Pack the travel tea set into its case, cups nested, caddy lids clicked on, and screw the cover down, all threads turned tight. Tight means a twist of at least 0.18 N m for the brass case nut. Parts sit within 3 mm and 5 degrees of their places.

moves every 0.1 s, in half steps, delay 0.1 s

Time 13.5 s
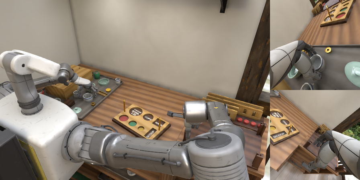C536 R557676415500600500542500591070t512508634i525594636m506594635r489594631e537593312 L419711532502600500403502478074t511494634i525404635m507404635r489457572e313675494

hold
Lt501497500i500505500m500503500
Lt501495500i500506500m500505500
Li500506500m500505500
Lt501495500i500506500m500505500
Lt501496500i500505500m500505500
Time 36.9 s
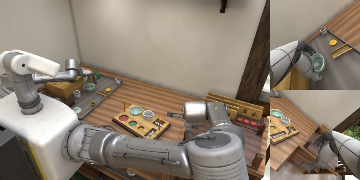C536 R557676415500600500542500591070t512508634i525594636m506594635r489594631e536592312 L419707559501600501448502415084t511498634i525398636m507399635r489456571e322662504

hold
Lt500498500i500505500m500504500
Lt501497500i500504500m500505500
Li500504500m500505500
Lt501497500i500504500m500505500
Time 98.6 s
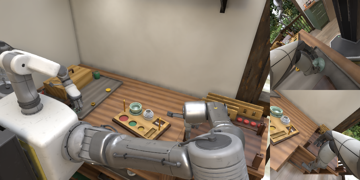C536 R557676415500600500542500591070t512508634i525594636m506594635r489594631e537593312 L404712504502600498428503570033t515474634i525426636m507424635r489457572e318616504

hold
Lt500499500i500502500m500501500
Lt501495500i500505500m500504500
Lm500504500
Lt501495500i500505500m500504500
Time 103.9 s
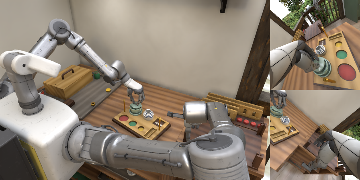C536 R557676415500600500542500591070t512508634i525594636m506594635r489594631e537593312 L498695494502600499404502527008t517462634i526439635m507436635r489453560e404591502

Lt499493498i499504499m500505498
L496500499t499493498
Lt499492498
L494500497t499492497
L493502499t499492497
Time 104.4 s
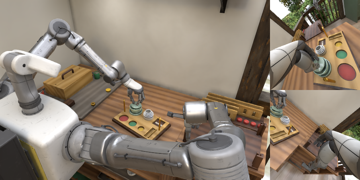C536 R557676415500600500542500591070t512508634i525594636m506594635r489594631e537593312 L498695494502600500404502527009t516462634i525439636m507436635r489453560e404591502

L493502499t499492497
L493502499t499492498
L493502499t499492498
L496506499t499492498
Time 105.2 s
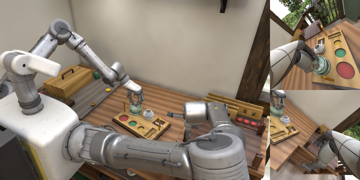C536 R557676415500600500542500591070t512508634i525594636m506594635r489594631e537593312 L497698494502600499404502527009t516462634i525439636m507436635r489453560e405591501

Lt499492498
Lt499492497
Lt499492497
Lt499492497
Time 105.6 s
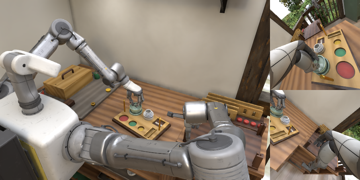C536 R557676415500600500542500591070t512508634i525594636m506594635r489594631e537593312 L497699494502600499404503527009t516463634i525440636m507436635r489453560e407590500

Lt500496499i500502499m500502499
Lt500500501i500499500m500500501
Lm500499500
Lt500501500m500499500
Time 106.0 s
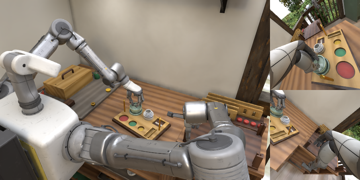C536 R557676415500600500542500591070t512508634i525594636m506594635r489594631e537593312 L497699494502600499404503527011t516464634i526439635m507435635r489453560e407590500

Li500499500m500499499
Lt500501499i500498500m500499500
L497492497t499505500i500494500m500495500
L497478497t499508500i500489500m500492500r500502505
L496456499t498511500i500487500m500489500r500503507
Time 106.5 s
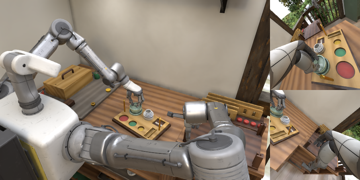C536 R557676415500600500542500591070t512508634i525594636m506594635r489594631e537593312 L497698494502600500404502527015t516466634i526436636m507433635r489453560e406591500

L492430500499502499500t498512500i500487500m500489500r500503507
L475416503t498512500i500488500m500489500r500501506e431498526
L448414511500502500500t498511500i500489500m500489500
L423434515500504500500t498511500i500489500m500489500r500500503
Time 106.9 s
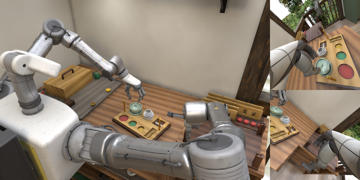C536 R557676415500600500542500591070t512508634i525594636m506594635r489594631e537593312 L495686495503600499404503528044t514480634i526420636m507419635r489457568e395590505

L403468521500506500500t498509500i500490500m500490500
L392500527499506501500t499505500i500494500m500495500e399518522
L387516528499506501500e400524518
L387524525499506501500e400526512
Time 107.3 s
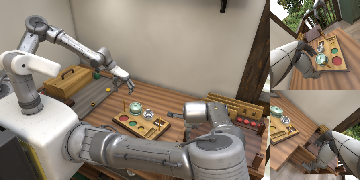C536 R557676415500600500542500591070t512508634i525594636m506594635r489594631e537593312 L477678499503600500405503531068t512491634i526407636m507407635r489457571e374589509

L387524525500506503500
L390524525500506503500
L389524527499506501500
L389526527499504501500e402534490
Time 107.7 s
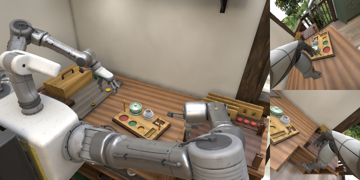C536 R557676415500600500542500591070t512508634i525594636m506594635r489594631e537593312 L455682505503600500406503535068t512491634i526407636m507407635r489457571e352594510

L387526528499504501500e406528482
L389526527499506501500e410528478
L389524527499506501500e415528474
L389524527500506503500e423526471
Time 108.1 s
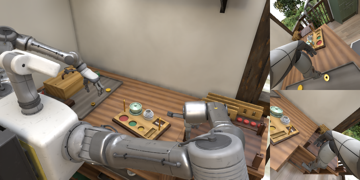C536 R557676415500600500542500591070t512508634i525594636m506594635r489594631e537593312 L432688511503600499408503538068t512491634i526407636m507407635r489457571e331601507

L390524528500506503500e429522468
L392524527500506500500e436520466
L392524527500504500500e438516463
L399528525499504501500e448514467
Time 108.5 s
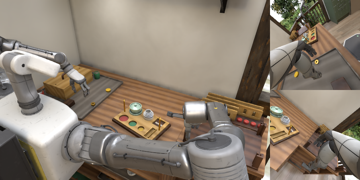C536 R557676415500600500542500591070t512508634i525594636m506594635r489594631e537593312 L409693517503600499410503543068t512491634i526407636m507407635r489457571e314606499

L410536522500504503500e464516477
L438540516e486512492
L470538508
L493526502
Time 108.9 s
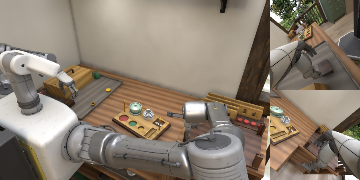C536 R556676415500600500542500591070t512508634i525594636m506594635r489594631e537593312 L391699521502600499411503545068t512491634i526407636m507407635r489457571e306608494

L500512497
L500502497500502500500
hold
hold
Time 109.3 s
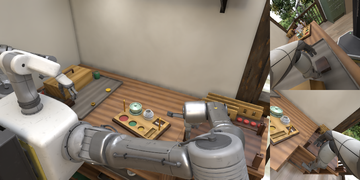C536 R557676415500600500542500591070t512508634i525594636m506594635r489594631e537593312 L391703521502600499411502545068t512491634i526407636m507407635r489457571e306609495

hold
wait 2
L500498500
hold
hold
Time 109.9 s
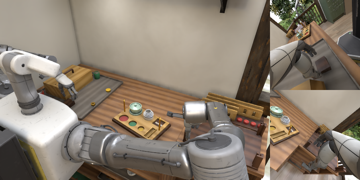C536 R557676415500600500542500591070t512508634i525594636m506594635r489594631e537593312 L391703522502600499411502545068t512491634i526407636m507407635r489457571e307610495

hold
L499504499500498500500
L497512500
L497522500500498500500
L497530500
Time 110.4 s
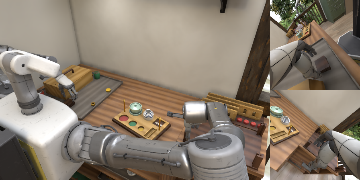C536 R557676415500600500542500591070t512508634i525594636m506594635r489594631e537593312 L391705522502600499411502545068t512491634i526407636m507407635r489457571e307610495

L499526499
L499520499
hold
hold
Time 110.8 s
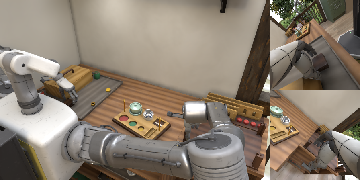C536 R557676415500600500542500591070t512508634i525594636m506594635r489594631e537593312 L390710522502600499410502544068t512491634i526407636m507407635r489457571e308612497

hold
Lt501496500i500503500m500503500
Lt501495500i500504500m500505500
Lt501495500i500504500m500505500
Lt501496500i500505500m500505500
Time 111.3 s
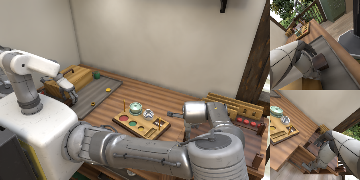C536 R557676415500600500542500591070t512508634i525594636m506594635r489594631e537593312 L390710522502600499410502544061t512488634i526410636m507410635r489457571e308612497

Lt501496500i500505500m500505500
Lt501496500i500505500m500505500
Lt501496500i500505500m500505500
Lt500501500i500505500m500499500
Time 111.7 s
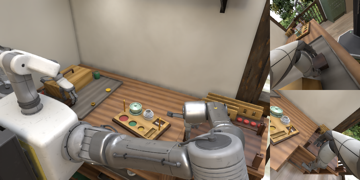C536 R557676415500600500542500591070t512508634i525594636m506594635r489594631e537593312 L390710522502600499410502544052t513484634i526416636m507416635r489457571e308612497

Lt500498500i500501500m500501500
Lt501492499i500502499m500503499r500500499
Lt501485498i499505499m500506499r500500497
Lt501485498i499507499m500507499
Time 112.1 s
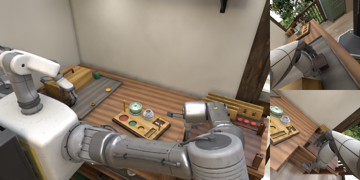C536 R557676415500600500542500591070t512508634i525594636m506594635r489594631e537593312 L390710522502600499410502544051t513483634i526417635m507416635r489457571e308612497

L499492499t501485498i499508499m500508498r500500497
L499480499t501485498r500500497
L500458497t501485498r500500497
L501432496500498500500t501485498r500500497
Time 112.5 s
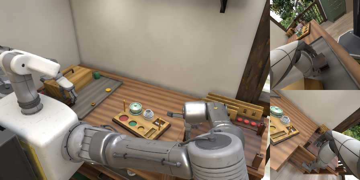C536 R557676415500600500542500591070t512508634i525594636m506594635r489594631e537593312 L390708522502600499410502544049t513483634i526417635m507417635r489457567e308612496

L513414493500494500500t501485498r500499497
L534406485500490500500t501485498r500499497e495466485
L559416476500486500500t501485498r500499497e511468497
L583440468500480500500t501485498e523476511
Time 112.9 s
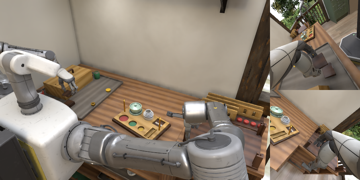C536 R556676415500600500542500591070t512508634i525594636m506594635r489594631e537593312 L395690520502600499408502539049t513483634i526417635m507417635r489456563e305606492

L595466464500474500500t501485498r500499498e536482523
L604482461500472500500t501485498e553480534
L604490458501472499500t501485498r499498499e566480538
L605492457500472497500t501485498
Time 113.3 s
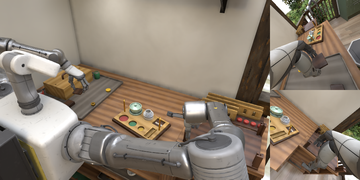C536 R557676415500600500542500591070t512508634i525594636m506594635r489594631e537593312 L416683513501600500402501522049t513483634i526417635m507417635r489455560e312601496

L605490457500470497500t501485498m499507499
L606492455500472497500t501485498
L606492455501472496500t501485498
L605494457501472496500t501485498
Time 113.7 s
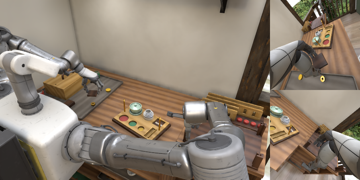C536 R557676415500600500542500591070t512508634i525594636m506594635r489594631e537593312 L438682504501600500400501502049t513483634i525417635m507417635r488453560e328599504

L605492459500470497500t501485498
L607492458500472497500t501485498
L607492458500472497500t500485498e622522528
L607492458501472499500t500485498e628516520
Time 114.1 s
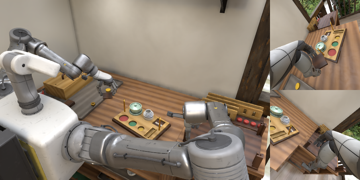C536 R557676415500600500542500591070t512508634i525594636m506594635r489594631e537593312 L460680495501600500402501481049t513483634i525417635m507417635r488453560e349605513

L607492458501470499500t500485498e636514508
L605494459501470499500t500485498e636510497
L605492459501472499500t500485498e635504485
L605490459501472499500t500485498e635504474
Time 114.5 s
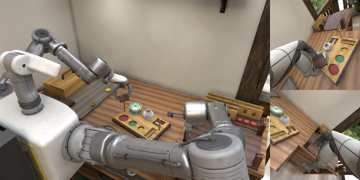C536 R557676415500600500542500591070t512508634i525594636m506594635r489594631e537593312 L483678487501600500408501461049t513483634i525417635m507417635r488453560e376607515

L605492457501472499500t500485498e629502466
L604494458501472499500t500485498e630504453
L605496459501472499500t500485498e623504446
L604504461501472499500t500485498e622516439
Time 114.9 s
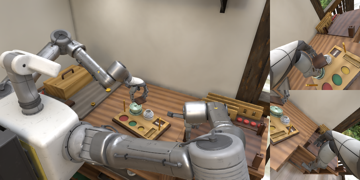C536 R557676415500600500542500591070t512508634i525594636m506594635r489594631e537593312 L505677478501600501418501443049t513483634i525417635m507417635r488453560e403606508

L597524462501474499500t500485498e613528437
L585550465501476499500t500485498e600544438
L566572474501480499500t500485498e584562447
L545590482501486499500t500485498e563572460
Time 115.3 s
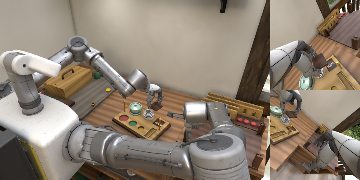C536 R557676415500600500542500591070t512508634i525594636m506594635r489594631e537593312 L525684471501600501429501429049t513483634i525417635m507417635r488453560e426610495

L524594490t500485498e540572475
L510592496500496497500t500485498e526568484
L501576499t499485498e513554493
L499552499t499485498
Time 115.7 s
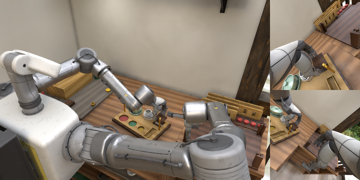C536 R557676415500600500542500591070t512508634i525594636m506594635r489594631e537593312 L530702469501600501433502425049t513483634i525417635m507417635r488453560e436624489

L496530499t499485498
Lt499485498
Lt499485498
Lt499485498
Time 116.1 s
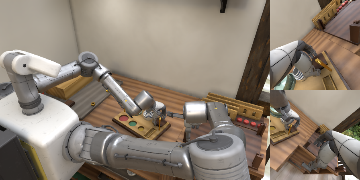C536 R557676415500600500542500591070t512508634i525594636m506594635r489594631e537593312 L530708469502600501433502425049t513483634i525417635m507417635r488453560e436629488

Lt499485498
Lt499485498
Lt499485498
L496498502t499485498
Lt499485498
Lt499485498
Lt499485498
Lt499485498
L496496499501500501500t499485498m500508498
L496496499503500503500t499485498
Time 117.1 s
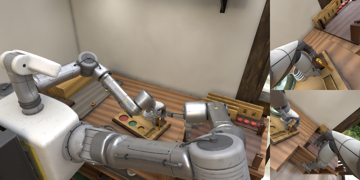C536 R557676415500600500542500591070t512508634i525594636m506594635r489594631e537593312 L530708469502600501433502425049t513483634i525417635m507417635r488453560e436629489

L496496502506500506500t498485497
L494496503509500508500t498485497
L492496503512500511500t498485497
L492496503512500511500t498485498
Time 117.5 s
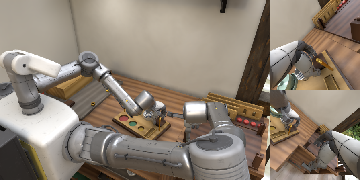C536 R557676415500600500542500591070t512508634i525594636m506594635r489594631e537593312 L529708470498600505433502425049t513483634i525417635m507417635r488453560e437628487

L493496502509500508500t498485498
L496500502t498485498
L497504500501500501500t498485498m500507498
L499506499t498485498
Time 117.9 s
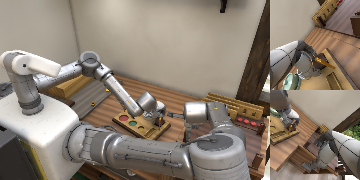C536 R557676415500600500542500591070t512508634i525594636m506594635r489594631e537593312 L528708471492599511433503426049t513483634i525418635m507417635r488453560e440626485

L497504497t498485498
L500502497t498485497
L500500497t498485497
L500498497t498485497
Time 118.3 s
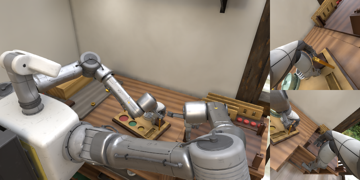C536 R557676415500600500542500591070t512508634i525594636m506594635r489594631e537593312 L528709470491599511433503426049t513483634i525418635m507417635r488453560e440627484

Lt498485498
Lt498485498
Lt498485498
Lt498488499i500505500m500505499
Lt499496500i500502500m500502500
Lt500501500i500499500m500499500
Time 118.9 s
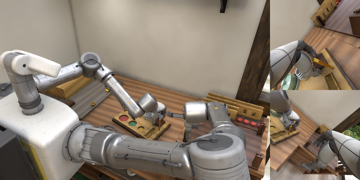C536 R557676415500600500542500591070t512508634i525594636m506594635r489594631e537593312 L529709470492599511433503426049t513483634i525418635m507417635r488453560e440627484

hold
Lt500501500i500499500m500499500
Li500499500m500499500
L496496499500502500500t500503500i500496500m500497500
L496486499t499505500i500491500m500493500r500501503
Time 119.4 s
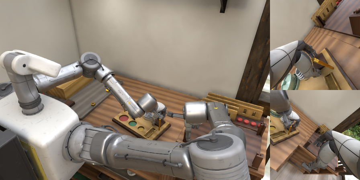C536 R557676415500600500542500591070t512508634i525594636m506594635r489594631e537593312 L529709470492599511433503426053t513485634i526416635m507415635r488453560e440627484

L497470500t499506500i500491500m500492500r501503506
L497444500r501503507e500464497
L494420500i500498500r500502507e494448500
L483404503500504500500e480440512
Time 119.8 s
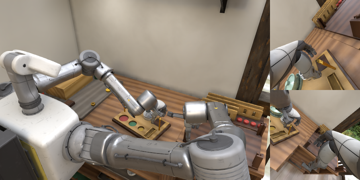C536 R557676415500600500542500591070t512508634i525594636m506594635r489594631e537593312 L529703470492599511433503426067t512491634i526407635m507408635r489456566e440623484

L469400509500508500500r500500503e464434523
L448408520499512499500e443434540
L428424526497518500500r500500501
L412452532497522500500r500500501
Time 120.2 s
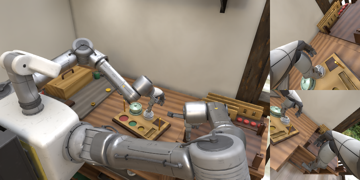C536 R557676415500600500542500591070t512508634i525594636m506594635r489594631e537593312 L523684472493599512429503430069t512492634i526406635m507407635r489457570e431609490

L399474536497526500500
L395494538497528500500e387492566
L393504539497528500500e383500559
L392510538497526500500e377508554
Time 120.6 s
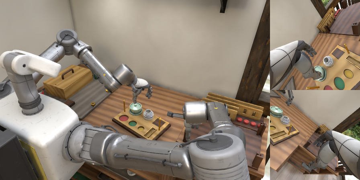C536 R557676415500600500542500591070t512508634i525594636m506594635r489594631e537593312 L504677479496599511418503444069t512492634i526406635m507407635r489457571e410604504

L392512538494526500500e374514545
L393510539494528500500e371510534
L393510539497528500500e366508524
L393510539497528500500e366508513
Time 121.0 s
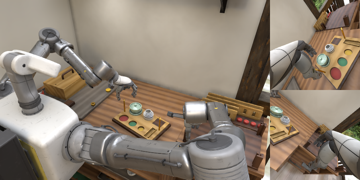C536 R557676415500600500542500591070t512508634i525594636m506594635r489594631e537593312 L483679487499600510408503461069t512492634i526406635m507407635r489457571e383605514

L392512538496528502500e366504502
L395510538496528502500e368498490
L395510538496526502500e372492480
L395510538497526500500e380482469
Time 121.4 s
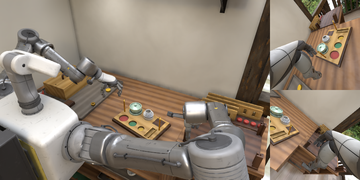C536 R557676415500600500542500591070t512508634i525594636m506594635r489594631e537593312 L461681495501600508402503480069t512492634i526406635m507407635r489457571e354606515

L395510538496528502500
L396510539496528502500
L396508539496526502500
L395508541496526502500
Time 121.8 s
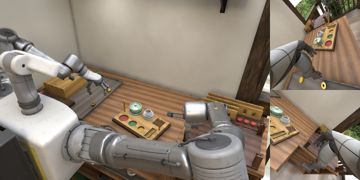C536 R557676415500600500542500591070t512508634i525594636m506594635r489594631e537593312 L439683503502600505400502500069t512492634i526406635m507407635r489457571e331602507

L395510541496526502500
L396510539497526503500
L396508536497528503500
L396508536496530504500
